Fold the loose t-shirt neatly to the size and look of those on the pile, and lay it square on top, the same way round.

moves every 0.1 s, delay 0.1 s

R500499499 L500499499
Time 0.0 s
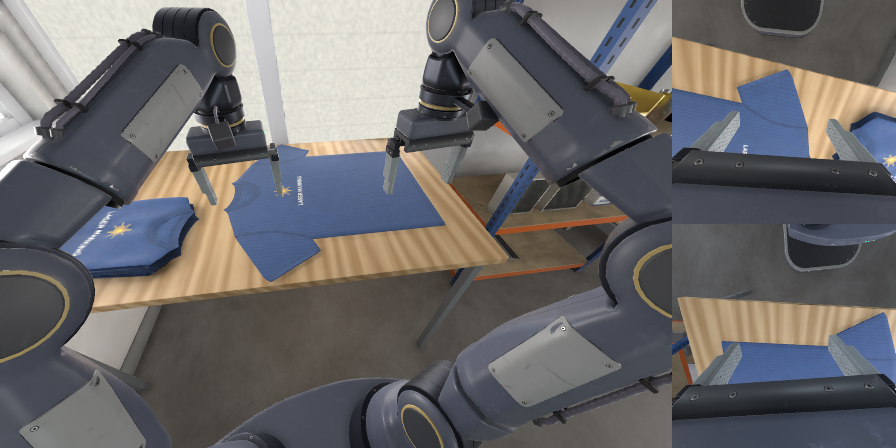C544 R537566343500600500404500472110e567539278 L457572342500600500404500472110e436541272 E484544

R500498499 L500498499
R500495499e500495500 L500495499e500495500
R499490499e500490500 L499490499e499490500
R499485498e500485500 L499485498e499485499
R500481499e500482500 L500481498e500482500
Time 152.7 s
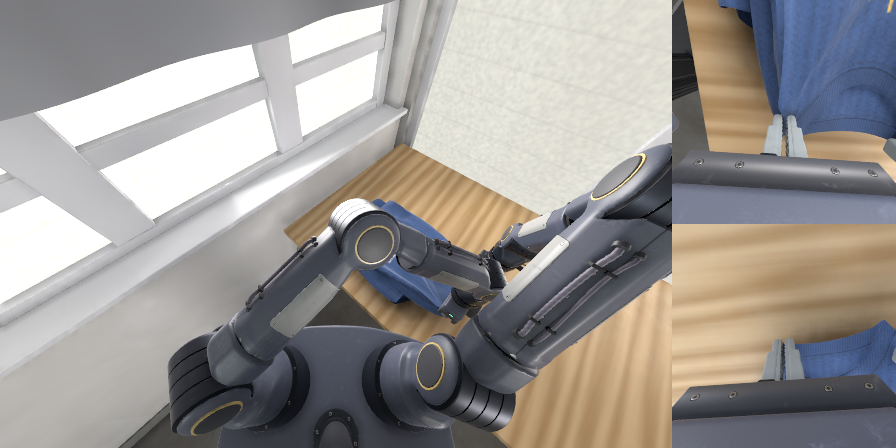C554 R608677322501600501431501428003e586549292 L577677298500600499570500572005e509579301 E500554

R515504484 L514505485
R515505485 L513505486
R514506485 L512505486
R513505486 L512504487
R511504488 L510504489
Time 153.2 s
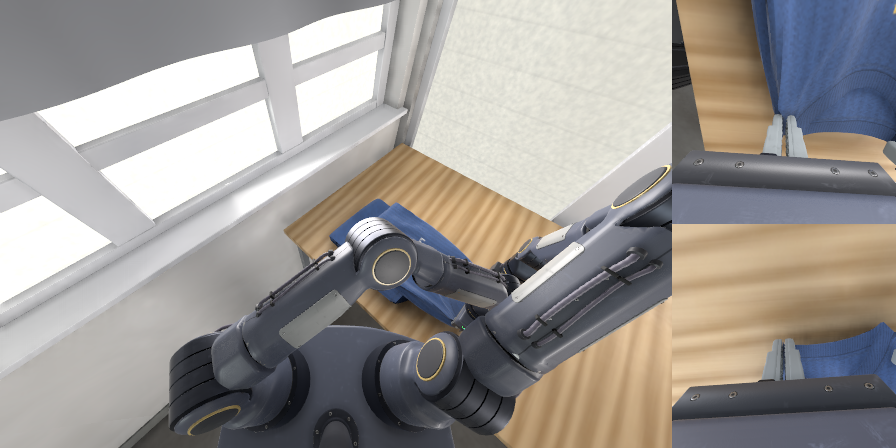C554 R616680314501600501430501428003e591551289 L585680291500600499570500572005e516584296 E500554

R508504490 L508503491
R506503493 L505503493
R504501495 L503502495
L501500497
hold
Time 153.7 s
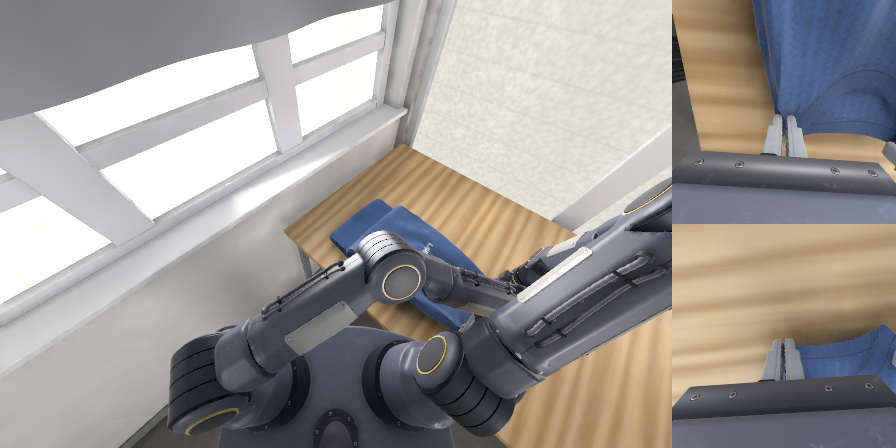C554 R621682310501600501431501428003e595552288 L589682287500600499570500572005e519588292 E500554

hold
hold
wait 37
B499499500
B498498500
hold
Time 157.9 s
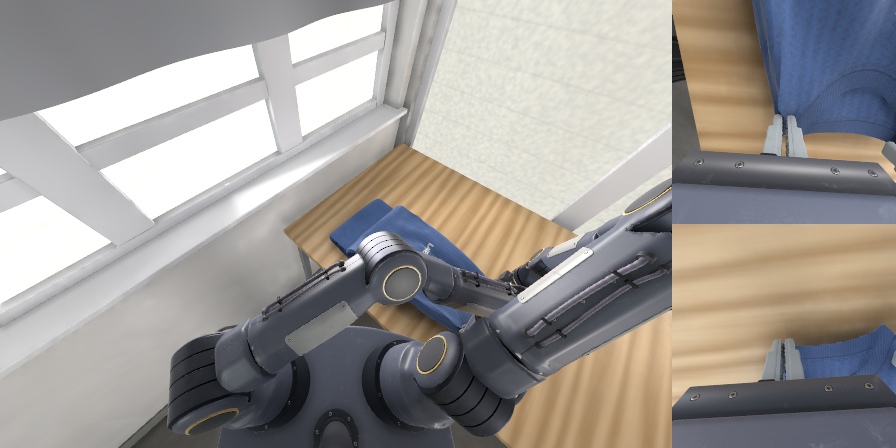C554 R621682310501600500431501428003e595552288 L590682287500600499570500572005e519588292 E500554

B498498500
B498498500
B497497500
B497497500
B496496500
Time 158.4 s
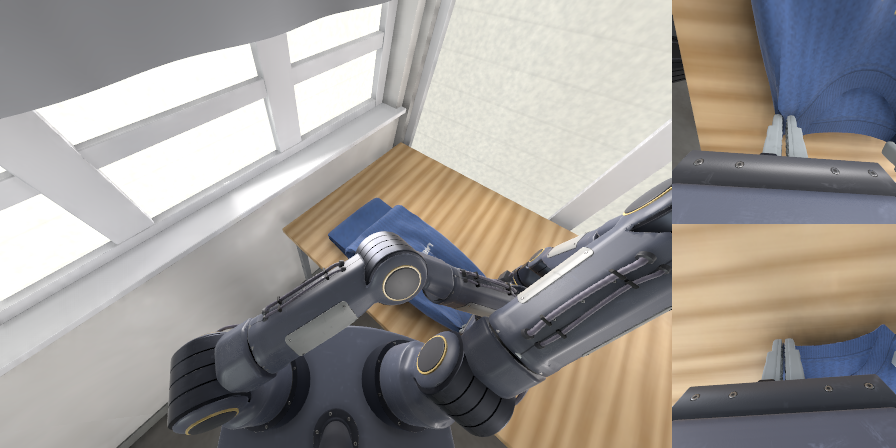C554 R621682310501600501431501428003e595552288 L590682287500600499570500572005e519588292 E500554

B496496500
B496496500
B496496500
B495495500
B495495500
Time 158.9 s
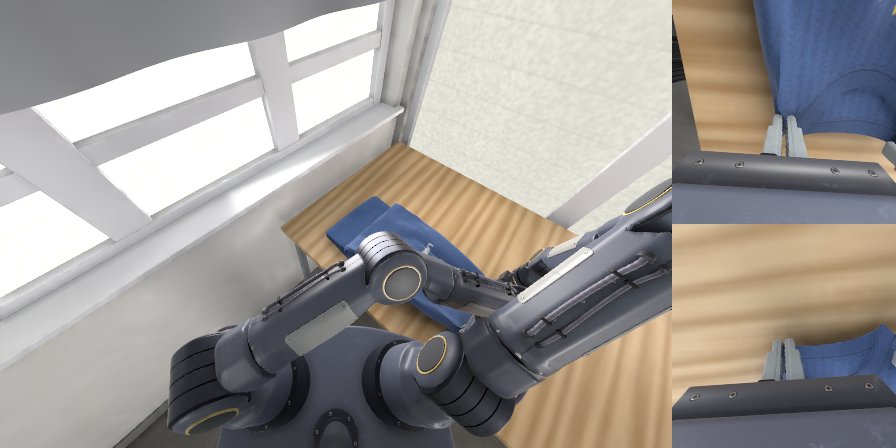C554 R621682310501600501430501428003e595552288 L590682287500600499570500572005e519588292 E500554

B495494500
B494494500
B494494500
B493494500
B493493500
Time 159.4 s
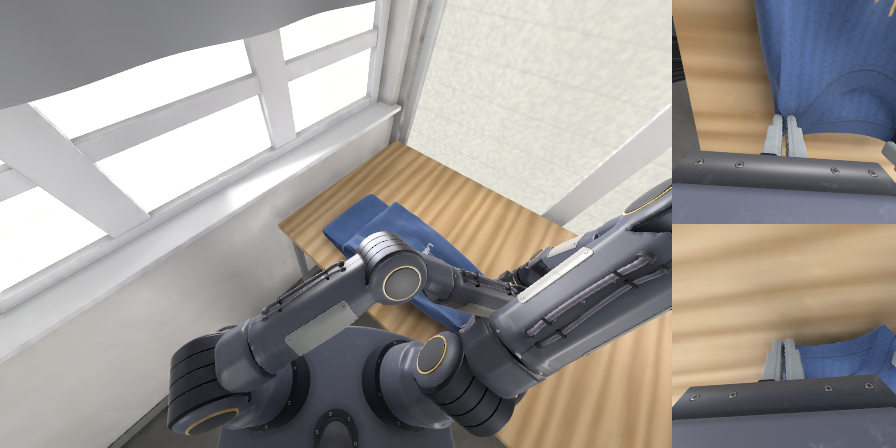C554 R621682310501600501430501428003e595552288 L590682287500600499570500572005e519588293 E500554

B493493500
B493492500
B492492500
B492492500
B492492499
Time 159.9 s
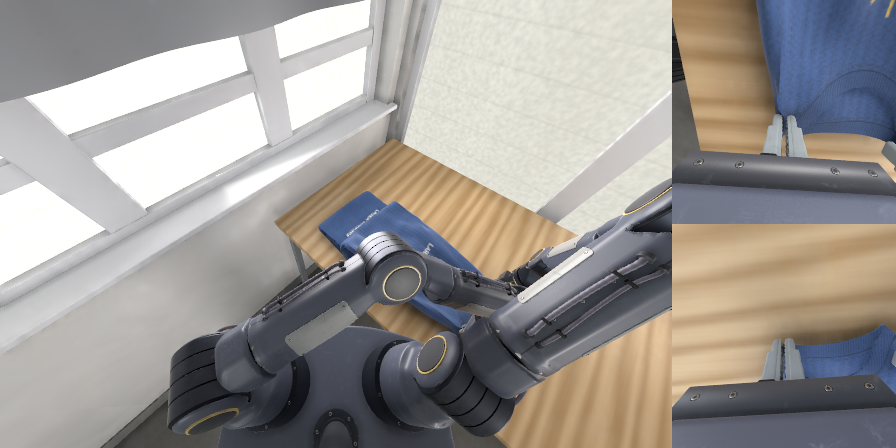C554 R621682310501600501431501428003e594552288 L589682287500600499570500572005e519588292 E500554

B491491499
B491491500
B491491500
B491491500
B490490500
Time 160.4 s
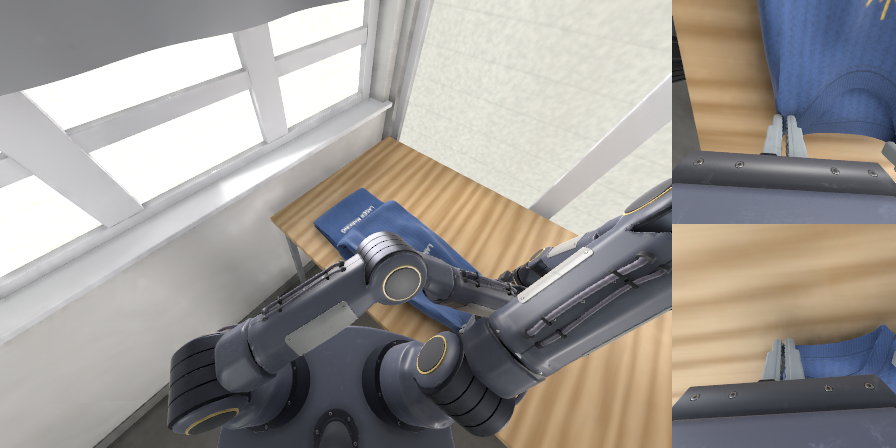C554 R621682310501600501430501428003e594552289 L590682287500600499570500572005e519588293 E500554

B490490500
B490490500
B490489500
B490489500
B489489500
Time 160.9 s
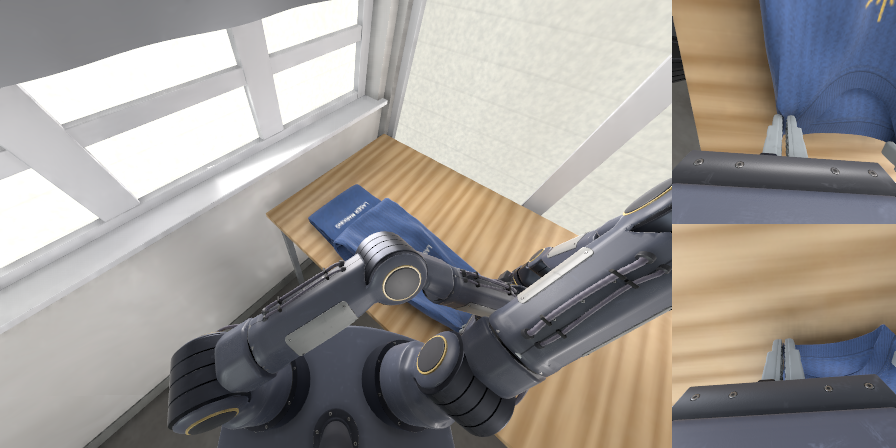C554 R621682310501600501430501428003e594552289 L590682287500600499570500572005e519588293 E500554

B489489500
B489489500
B489489500
B488488500
B488488500
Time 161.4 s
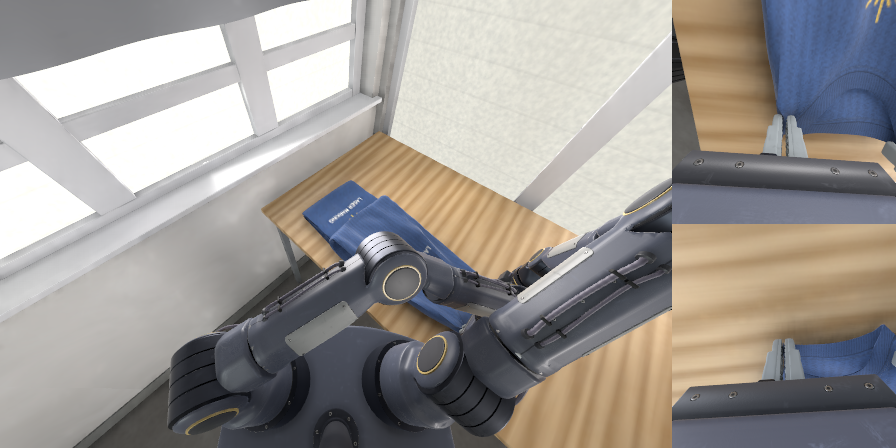C554 R621682310501600501431501428003e594552289 L590682287500600499570500572005e519588293 E500554

B488488500
B488488499
B488488499
B488488500
B488488500
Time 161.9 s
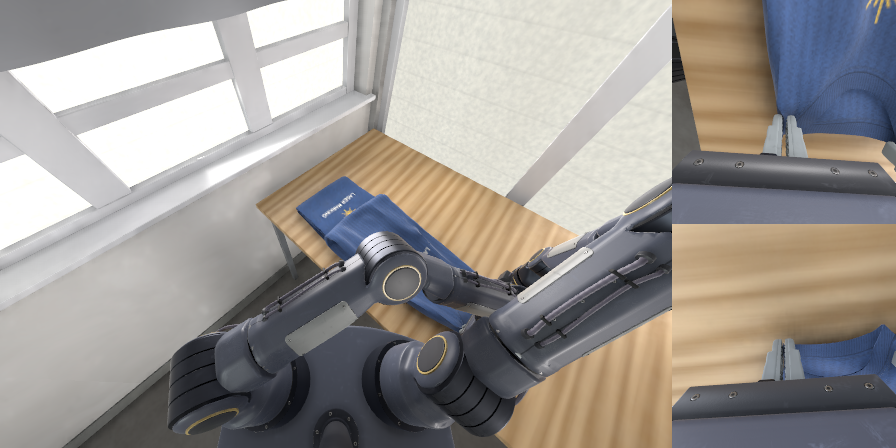C554 R621682310501600501431501428003e594552289 L589682287500600499570500572005e519588293 E500554

B488488500
B488488500
B487487500
B487487500
B488487500
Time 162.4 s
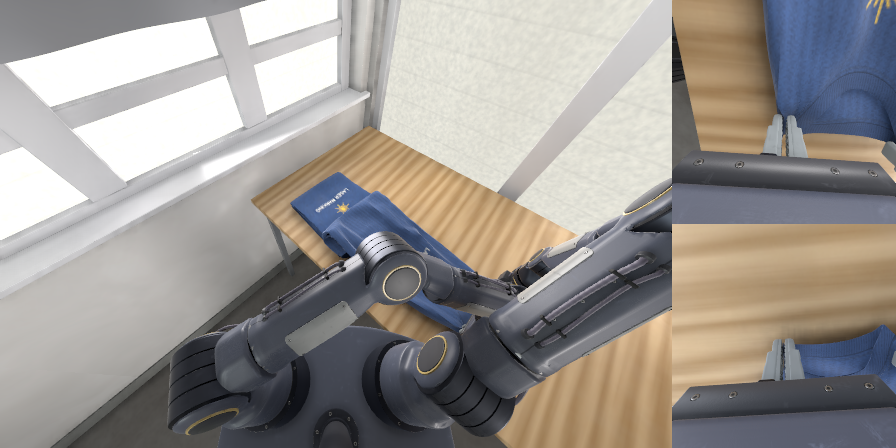C554 R621682310501600501431501428003e594552289 L590682287500600499570500572005e519588293 E500554

B488487500
B487487500
B487487500
B487488499
B488488499
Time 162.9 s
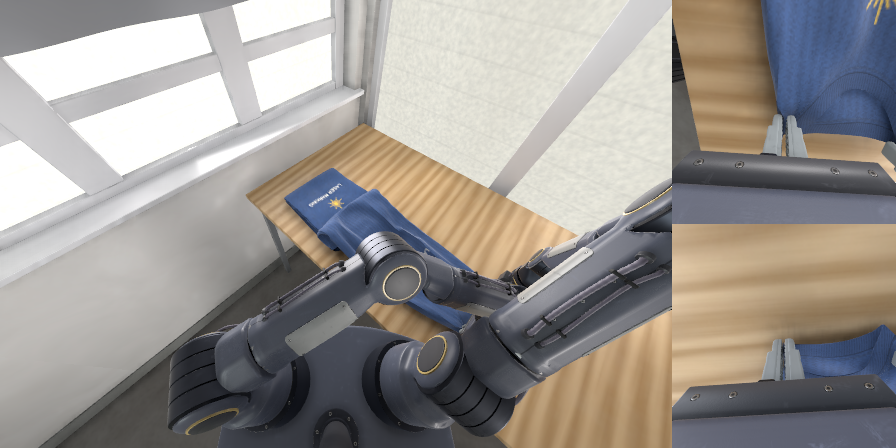C554 R621682310501600501431501428003e594552289 L589682287500600499570500572005e518588293 E500554

B487487500
B487487500
B487487500
B488487500
B488487500
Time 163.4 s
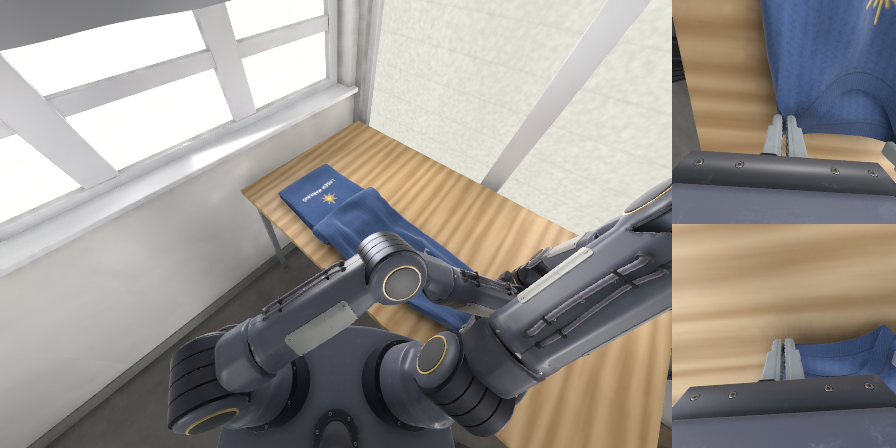C554 R621682310501600501430501428003e594552289 L590682287500600499570500572005e519588293 E500554

B487487500
B487488500
B488488500
B488488500
B488488500
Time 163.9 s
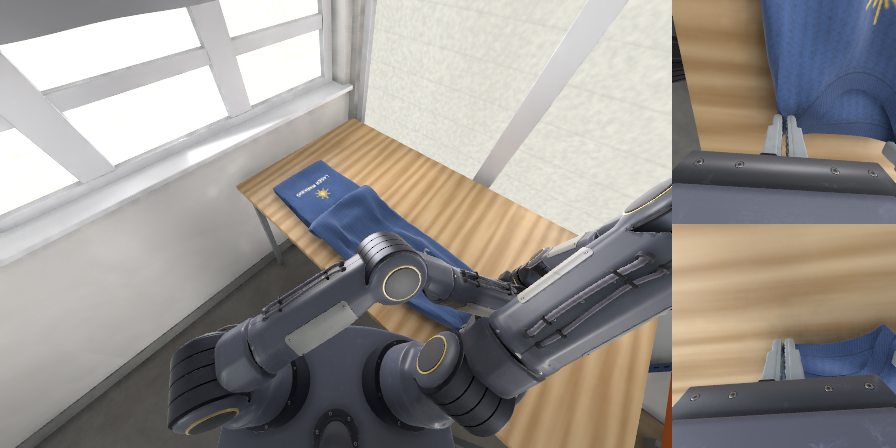C554 R621682310501600501430501428003e594552289 L590682287500600499570500572005e519588293 E500554

B488488500
B489488499
B489488499
B489489500
B488489500
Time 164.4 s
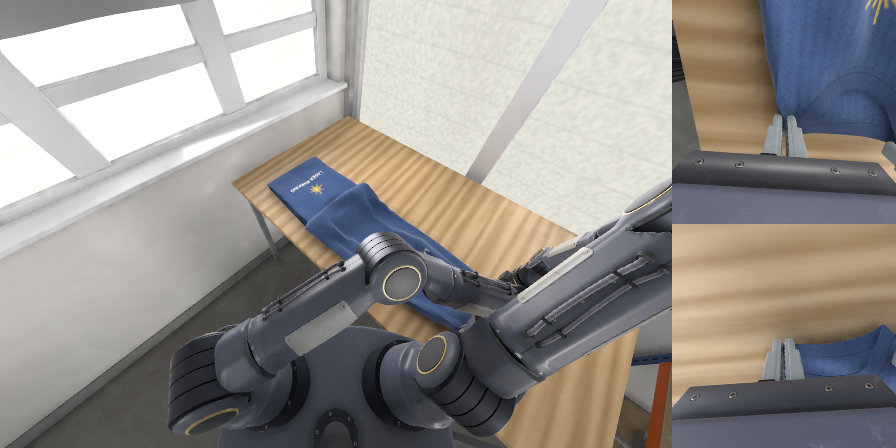C554 R621682310501600501431501428003e594552289 L589682287500600499570500572005e519588293 E500554

B488489500
B489489500
B490489500
B490489500
B490489500
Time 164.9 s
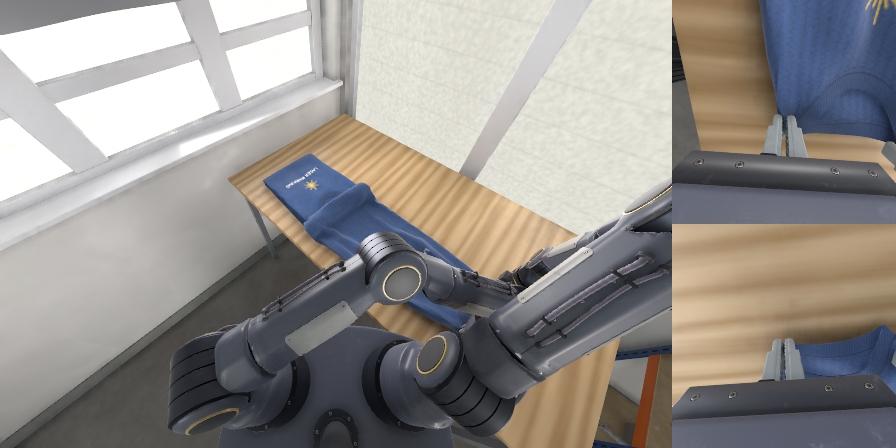C554 R621682310501600501430501428003e594552289 L590682287500600499570500572005e519588293 E500554

B490490500
B490491500
B490490500
B491491500
B491491500
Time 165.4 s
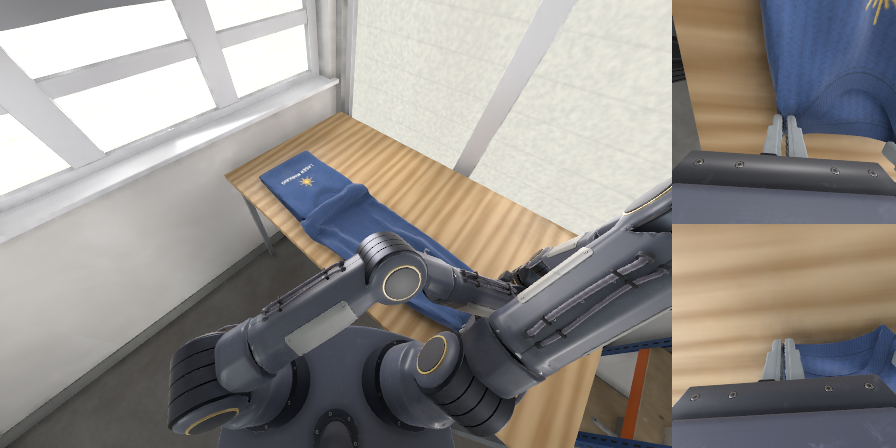C554 R621682310501600501431501428003e594552289 L590682287500600499570500572005e519588293 E500554

B491491500
B491491500
B492492500
B492492500
B493492499
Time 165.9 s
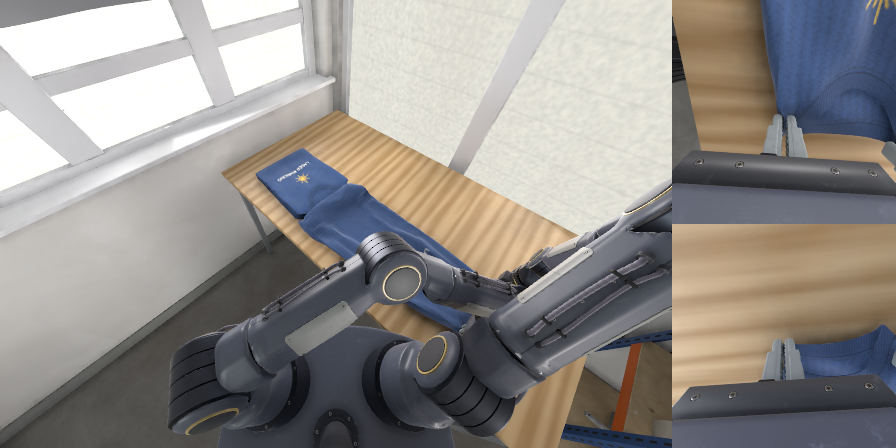C554 R621682310501600501430501428003e594552289 L590682287500600499570500572005e519588293 E500554

B493493499
B493493500
B493493501
B494493500
B494494500
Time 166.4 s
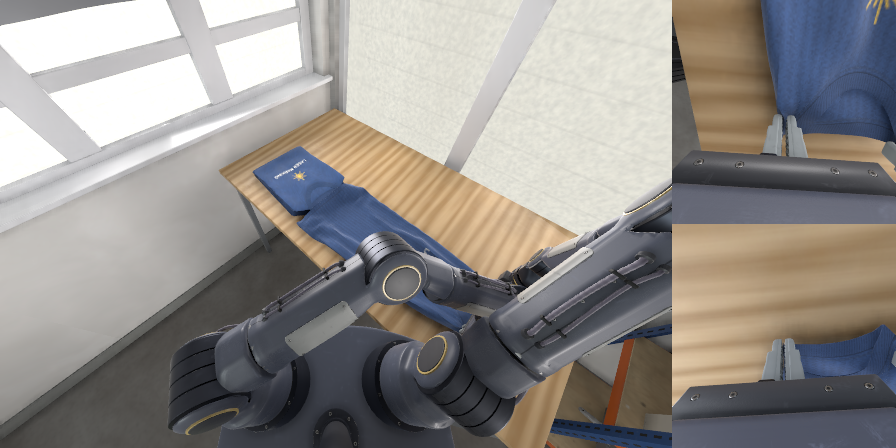C554 R621682310501600501431501428003e595552288 L590682287500600499570500572005e519588293 E500554

B494494500
B494495500
B495495500
B496495500
B496495500
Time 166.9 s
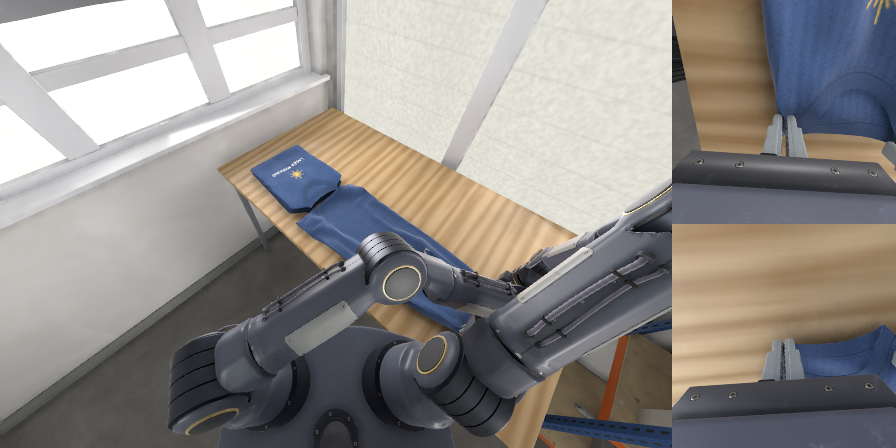C554 R621682310501600501431501428003e595552288 L590682287500600499570500572005e519588292 E500554

B496496500
B496497500
B497497500
B497497500
B497497500
